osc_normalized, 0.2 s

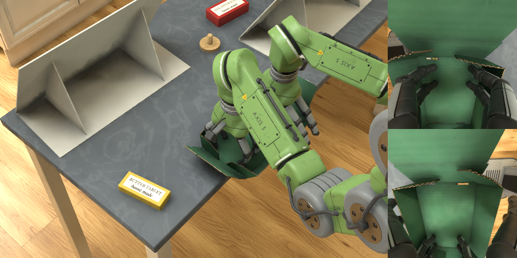R 449 -69 27, 5 1 -100, -100 1 -5, 126, tips 19 -101 127, 18 102 129, -18 103 128, -18 -102 129. L 471 60 17, 0 0 -100, 100 -1 0, 58, tips 18 37 147, 18 -37 147, -18 -37 147, -18 37 147. Base. Camera 32 656 1008, 43 -46 -78, -75 -66 -3

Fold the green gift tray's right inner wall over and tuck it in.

[0.005, 0.002, 0.000, 0.000, 0.000, 0.000, -1.00, 0.000, 0.045, 0.031, 0.000, -0.052, 0.035, 0.000, -0.048, 0.034, 0.000, 0.000, 0.000, 0.000, 0.000, 0.000, 0.000, 0.000, 0.000, 0.31, 0.000, 0.000, 0.000, 0.000, 0.000, 0.000, 0.000, 0.000, 0.000, 0.000, 0.000, 0.000, 0.000, 0.000, 0.000]
